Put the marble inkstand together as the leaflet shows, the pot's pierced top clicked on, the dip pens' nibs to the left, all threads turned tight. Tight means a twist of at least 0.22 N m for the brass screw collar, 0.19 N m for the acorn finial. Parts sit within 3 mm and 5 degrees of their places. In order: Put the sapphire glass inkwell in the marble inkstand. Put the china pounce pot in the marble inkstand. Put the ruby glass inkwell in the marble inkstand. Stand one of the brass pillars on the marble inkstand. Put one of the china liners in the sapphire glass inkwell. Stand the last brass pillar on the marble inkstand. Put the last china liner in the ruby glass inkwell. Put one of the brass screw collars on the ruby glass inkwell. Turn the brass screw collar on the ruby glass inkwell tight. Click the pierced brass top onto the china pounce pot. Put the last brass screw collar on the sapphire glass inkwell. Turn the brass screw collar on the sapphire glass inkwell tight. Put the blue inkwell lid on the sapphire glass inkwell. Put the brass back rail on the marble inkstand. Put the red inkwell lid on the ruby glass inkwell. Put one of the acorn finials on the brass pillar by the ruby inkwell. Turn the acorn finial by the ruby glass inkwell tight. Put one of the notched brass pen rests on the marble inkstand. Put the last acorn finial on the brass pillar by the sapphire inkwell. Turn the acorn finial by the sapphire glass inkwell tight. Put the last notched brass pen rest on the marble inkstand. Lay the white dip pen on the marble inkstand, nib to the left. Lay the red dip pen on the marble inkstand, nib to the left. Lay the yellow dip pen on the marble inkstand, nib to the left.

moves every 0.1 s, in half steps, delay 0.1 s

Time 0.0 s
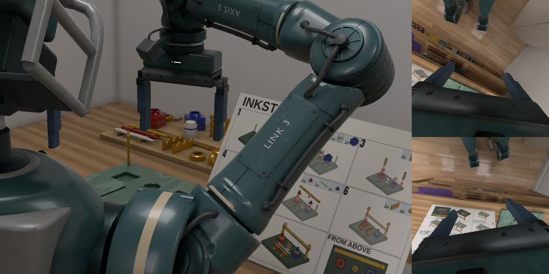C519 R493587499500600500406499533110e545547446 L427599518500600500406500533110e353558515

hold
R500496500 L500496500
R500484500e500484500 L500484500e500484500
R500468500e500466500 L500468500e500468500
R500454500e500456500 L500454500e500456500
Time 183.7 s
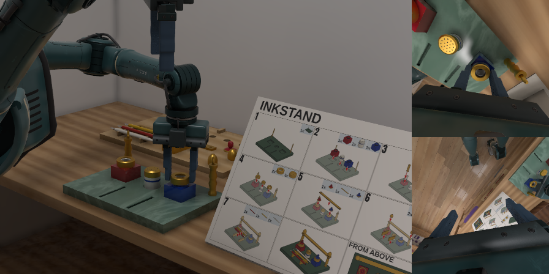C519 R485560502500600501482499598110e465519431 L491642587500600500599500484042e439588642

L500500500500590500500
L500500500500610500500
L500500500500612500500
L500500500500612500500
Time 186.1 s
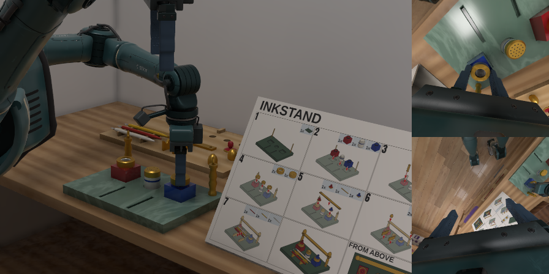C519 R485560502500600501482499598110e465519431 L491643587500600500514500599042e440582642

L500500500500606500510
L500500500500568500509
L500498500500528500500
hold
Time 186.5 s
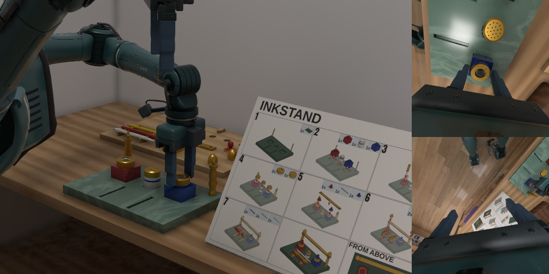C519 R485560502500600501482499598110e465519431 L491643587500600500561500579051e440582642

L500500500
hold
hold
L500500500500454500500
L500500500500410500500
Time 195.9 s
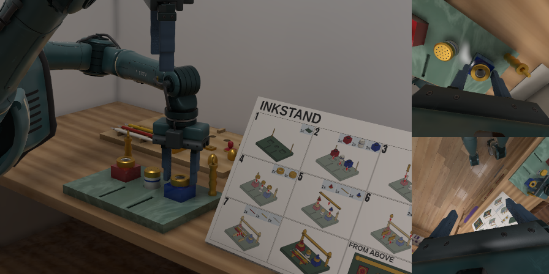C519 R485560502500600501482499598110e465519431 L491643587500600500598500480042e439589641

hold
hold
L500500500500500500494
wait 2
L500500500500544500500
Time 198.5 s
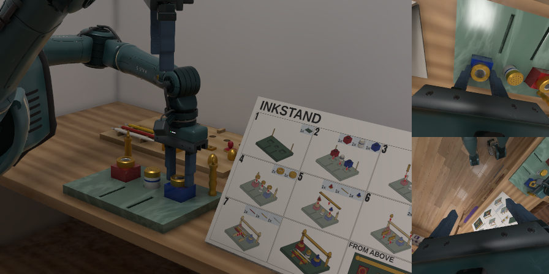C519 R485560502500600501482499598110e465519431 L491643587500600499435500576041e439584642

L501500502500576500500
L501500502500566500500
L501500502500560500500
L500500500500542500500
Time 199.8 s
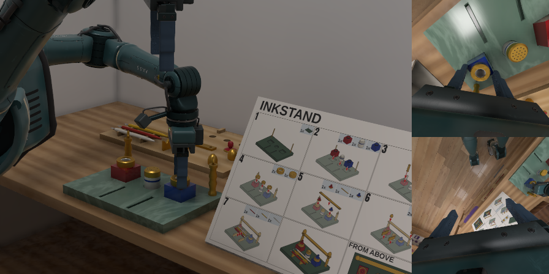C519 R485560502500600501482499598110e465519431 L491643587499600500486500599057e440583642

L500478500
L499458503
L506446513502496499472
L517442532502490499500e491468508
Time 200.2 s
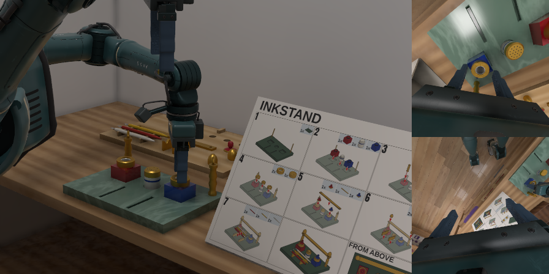C519 R485560502500600501482499598110e465519431 L491637588500600500486500599055e439581642

L534452557502484496500
L547470584504476495500
L558488603504470495500
L564498611503466493500
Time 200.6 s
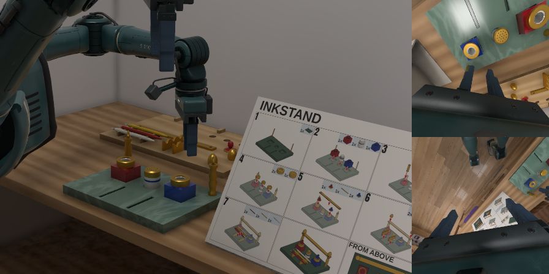C519 R485560502500600501482499598110e465520432 L498629601502600502473499596029e436577644

L567500616504464492500
L564500616506464491500
L564500616506466491500
L564502616504466492500
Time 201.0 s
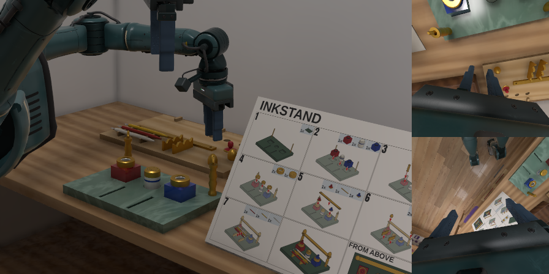C519 R485560502500600501482499598110e465520432 L512628625506600505449499586029e437577644

L567502616504466492500
L565502613507466493500
L558512603507470493500
L546526582505476494500
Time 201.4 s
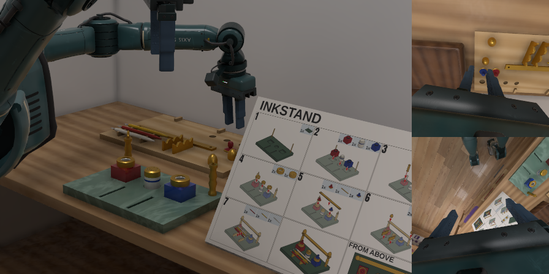C519 R485560502500600501482499598110e465520432 L525629649509599510430500571029e446577638

L532546558504482495500
L519558528
L510560510
L504546502502500499500
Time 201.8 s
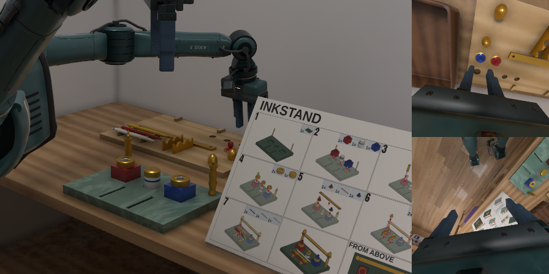C519 R485560502500600501482499598110e465520432 L530638659510599512423500563029e452582633

L500528500
hold
hold
hold
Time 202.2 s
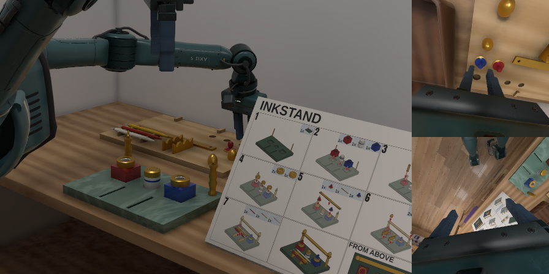C519 R485560502500600501482499598110e465520432 L531643659511599512423500563029e452583633

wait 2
L501508502
L503518501499498498500
L502528499
L502532499501498497500
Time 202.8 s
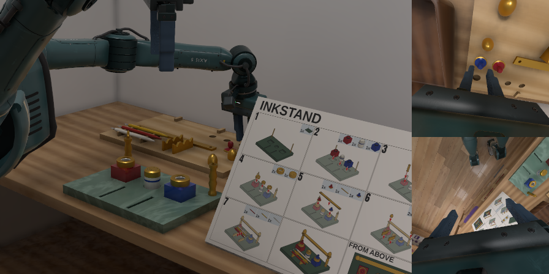C519 R485560502500600501482499598110e465520432 L531646659511599512422501563029e453585632

L500526500
L498514501
hold
L500502500
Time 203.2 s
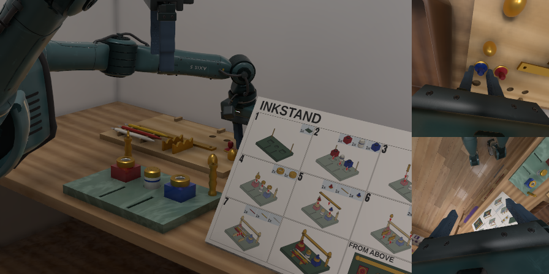C519 R485560502500600501482499598110e465520432 L531650659512598513422502562029e452587632

L500502500500500500472
hold
L500500500
hold
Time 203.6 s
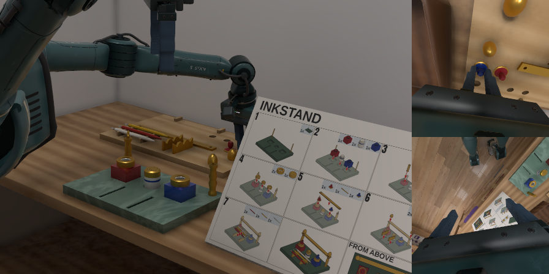C519 R485560502500600501482499598110e465520432 L531650659512598513422502562014e452587632

hold
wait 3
L500494500
L500486500
L500470500
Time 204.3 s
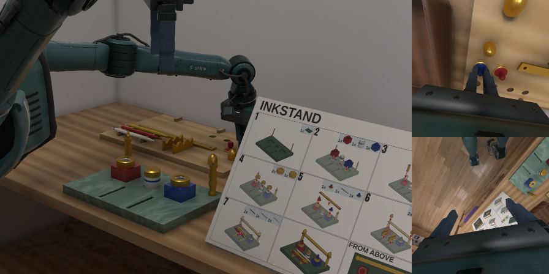C519 R485560502500600501482499598110e465520432 L531650659512598513422502562013e452586633

L499452498
L497430495499502503500
L492418488499504503500
L483424468500514500500
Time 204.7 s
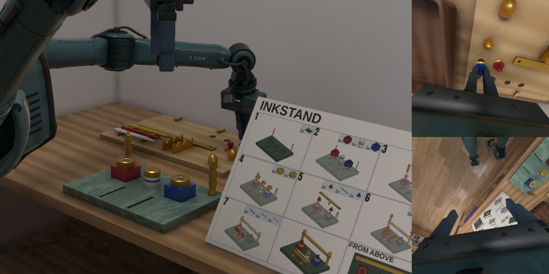C519 R485560502500600501482499598110e465520432 L530638659511599512422501563013e450580635

L469442444500524500500e449472539
L455468419498534501500e443480541
L446488399498540501500
L439500389498544501500
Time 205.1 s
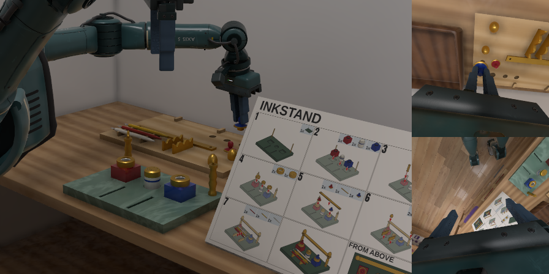C519 R485560502500600501482499598110e465519431 L523628646514598511436501577013e439576643

L437502386498546501500
L437502386498548501500
L437502386499548503500
L437502386499546503500
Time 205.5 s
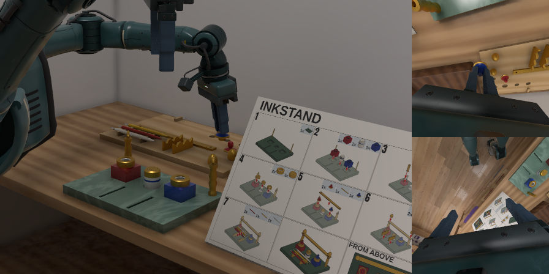C519 R485560502500600501482499598110e465519431 L511628623517598506464500593013e431577647

L437502386497546502500
L438502387497546502500
L441506392498544501500
L450514408498538501500
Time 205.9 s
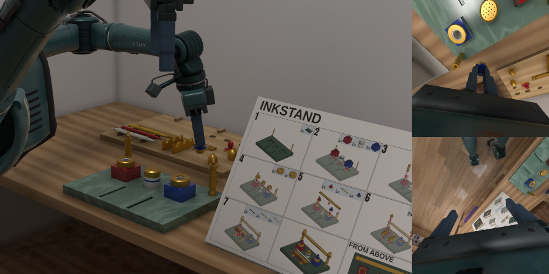C519 R485560502500600501482499598110e465519431 L498628600517598501496500600013e431577647

L462520429498530501500
L476524458498518501500
L488522479498508501500
hold
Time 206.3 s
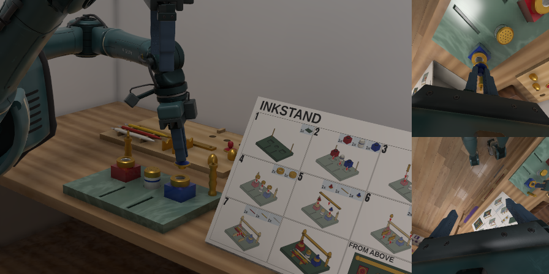C519 R485560502500600501482499598110e465519431 L491632588517599498514500599013e433579646

hold
L500500500
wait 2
L500502500
L500504500
L500508500502500499500e502496499
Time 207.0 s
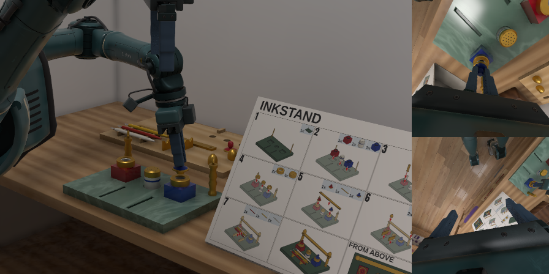C519 R485560502500600501482499598110e465519431 L491633587517599497514501599013e433580646

L501510502
L501508502
L500510500
L500510500
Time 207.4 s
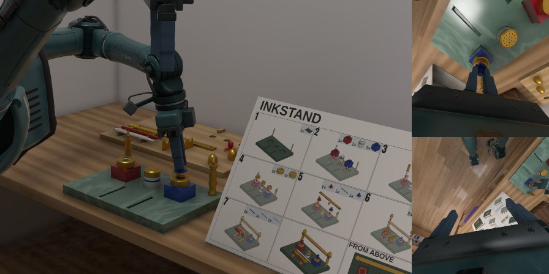C519 R485560502500600501482499598110e465519431 L491635587517598498514500599013e433580646

L500510500
L500510500
L500510500
L500506500
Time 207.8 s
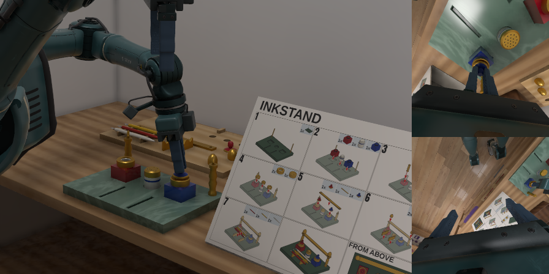C519 R485560502500600501482499598110e465519431 L491637587517599498514500599013e433580646

L500502500
hold
hold
L500502500500502500515
hold
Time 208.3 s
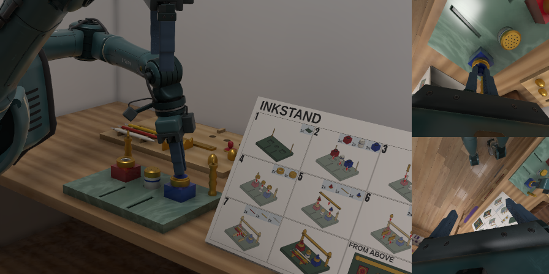C519 R485560502500600501482499598110e465519431 L491638587517598498514500599016e433580646

L500502500500500500500
hold
L500496500
L500490500
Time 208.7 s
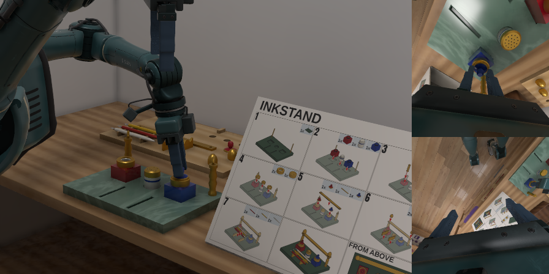C519 R485560502500600501482499598110e465519431 L491638587517598498514500599028e433581646

L501480502500498500500
L499468506500496500500
L499462520498486501504
L498468540497472502500
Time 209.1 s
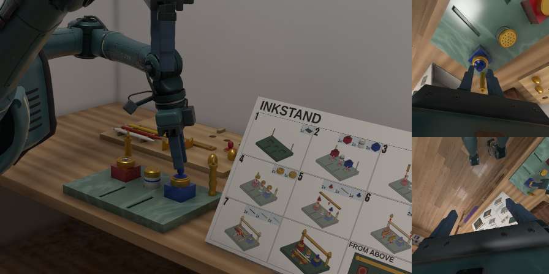C519 R485560502500600501482499598110e465519431 L491632589517598498510500599032e431578646

L497482563497456502500
L496500580496442501500
L494512591494434502500
L494516594495432503500
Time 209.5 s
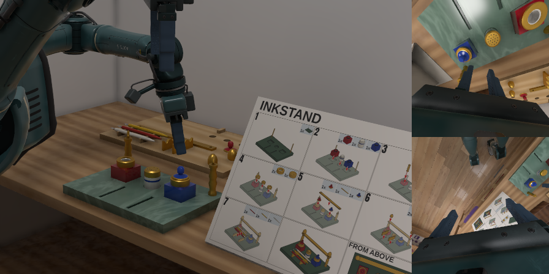C519 R485560502500600501482499598110e465519431 L490631604516599501472504596032e422578650

L494516594495432503500
L494516591495434503500
L494516594494432502500
L494516594496432501500
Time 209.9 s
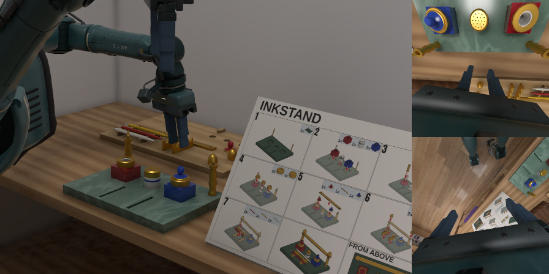C519 R485560502500600501482499598110e465519431 L489634623513599503430507571032e413578652

L492516595497432502500
L494514594495432503500
L493514592494432502500
L494516594494432502500
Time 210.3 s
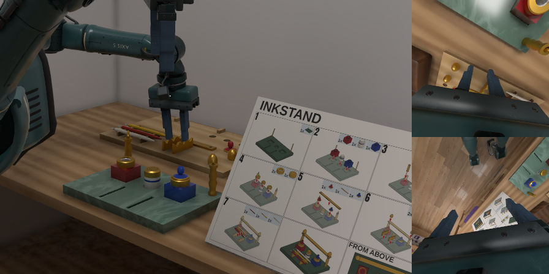C519 R485560502500600501482499598110e465519431 L487637643509600505405507529032e408578652

L495516593497432502500
L494516591497432502500
L493516592495432503500
L494516594494432502500
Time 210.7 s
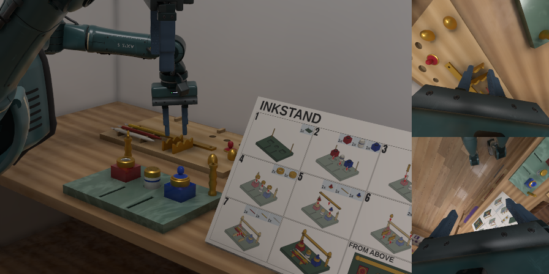C519 R485560502500600501482499598110e465519431 L486641662504600504402505480032e408579652

L494514591496432501500e522498500
L494514591497432502500
L495514585497438502500
L495522574497446502500
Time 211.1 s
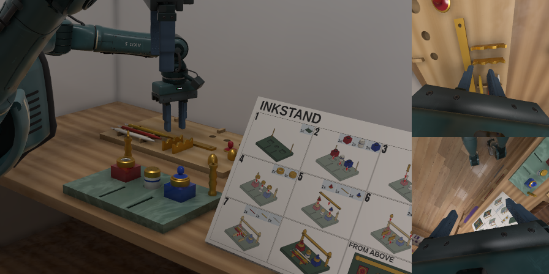C519 R485560502500600501482499598110e465520431 L484644681502600501423502437032e415579652

L496524554498460501500
L498520533498476501500
L500514514500488500500
hold
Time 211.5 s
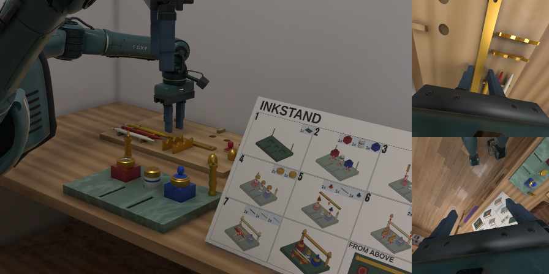C519 R485560502500600501482499598110e465519431 L484648689501600499438500422032e420582650

hold
hold
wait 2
L500512500
L500524500500502500500
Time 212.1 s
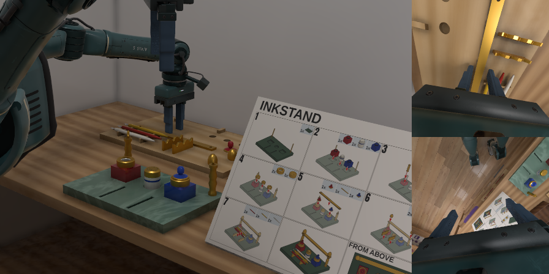C519 R485560502500600501482499598110e465519431 L484648689501600499438500422032e420582650

L500526500
L500520500
L501510502
L500504500
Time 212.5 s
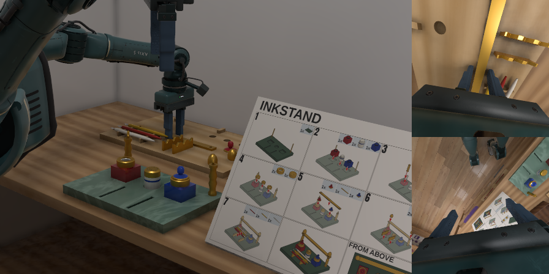C519 R485560502500600501482499598110e465519431 L484653689501600499437500422032e421583650

hold
L500500500501500502468
hold
L500500500
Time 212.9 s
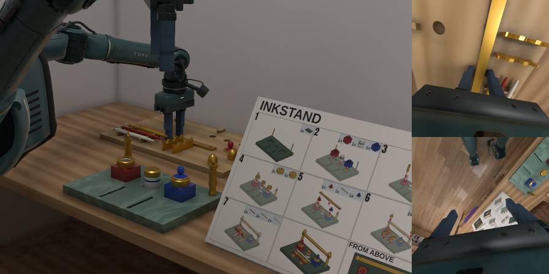C519 R485560502500600501482499598110e465519431 L484653689500600500437500422024e421583650

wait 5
L498500501
hold
hold
hold
L500494500499500498500
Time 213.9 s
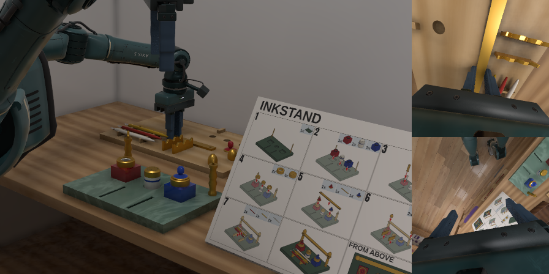C519 R485560502500600501482499598110e465519431 L484653689500600500437500422020e421583650

L500484500
L500458500
L502432499
L502404496
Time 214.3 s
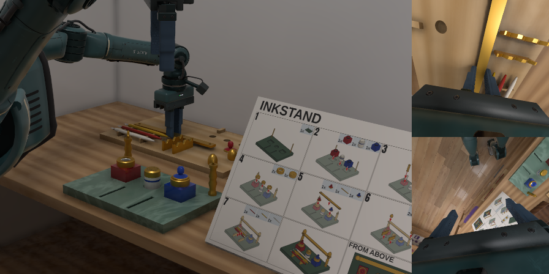C519 R485560502500600501482500598110e465519431 L484648689501600500437500422020e419581650

L502390492
L500396476497500499500
L499416452
L500448422
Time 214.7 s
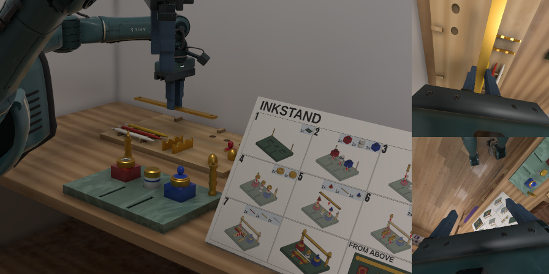C519 R485560502500600501482500598110e465519431 L484627685501600499437500422020e415575651

L501474398
L499492382
L498498373
L499500370
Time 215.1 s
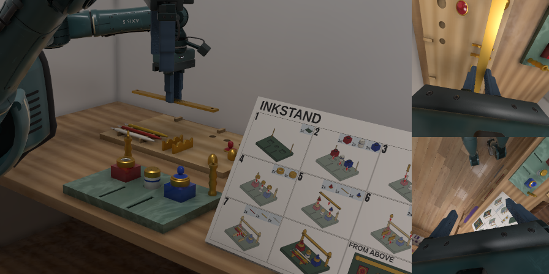C519 R485560502500600501482500598110e465519431 L484622664501600499437500422020e409575652

L499500367e501496502
L500500369497498499500e510496500
L500500369e522498500
L500502369e532500497
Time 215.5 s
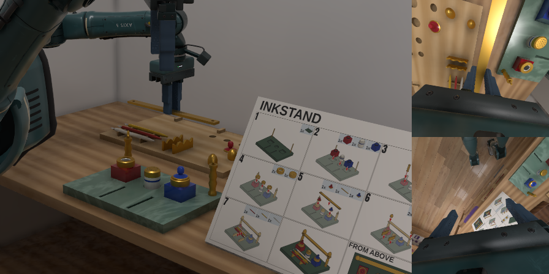C519 R485560502500600501482500598110e465519431 L484622638501600499438500422020e410575652

L499504377e541500496
L498512395e542502493
L500520422e534504494
L500522454
